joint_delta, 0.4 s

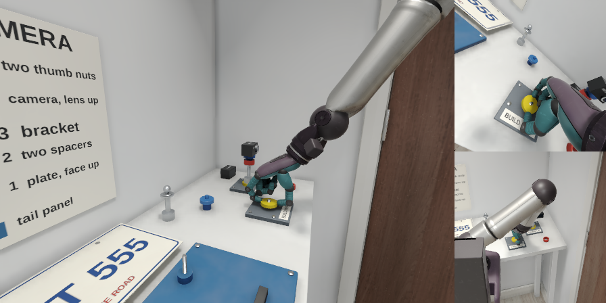R joints 72 59 37 117 -39 -6 -30, 433 -181 14, 0 0 -100, 97 25 0, 21, tips 16 21 107, 17 72 108, 6 44 67, -10 41 60, -21 41 54. Torso joints 772. Base. Camera 241 272 259, 56 -80 -22, -82 -58 1

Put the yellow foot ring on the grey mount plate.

R491513487494499489496497t500502499i500496499m500500500r500500499l500500500
